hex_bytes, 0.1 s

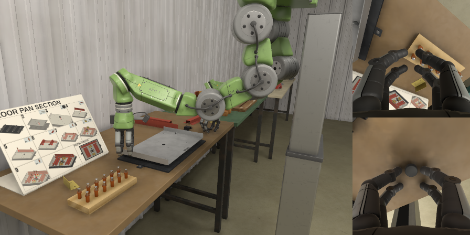R 208 487 1506, 1 100 0, 84 -1 55, 33, tips 18 -25 147, 18 25 146, -18 25 147, -18 -25 146. L -179 381 911, 0 100 0, 4 0 -100, 13, tips 19 15 147, 18 -14 147, -18 -15 146, -18 14 147. Base. Camera 1352, 1 27 96, 100 -2 0

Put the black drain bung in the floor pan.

8008017DD800800800BDF8008148008007F38008007ED7FF80080E7FD800800800800800800E50800800800800800800800800800800800800800800800
